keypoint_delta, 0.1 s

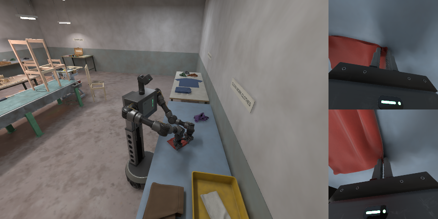R 165 1166 1113, -4 100 6, 57 7 -82, 5. L 303 1166 1226, -4 100 6, 57 7 -82, 16. Base. Camera 1180, 1 50 86, 100 -2 0

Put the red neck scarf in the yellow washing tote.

R500503500496500503501501496 L500503502525501463479498529 B500500500
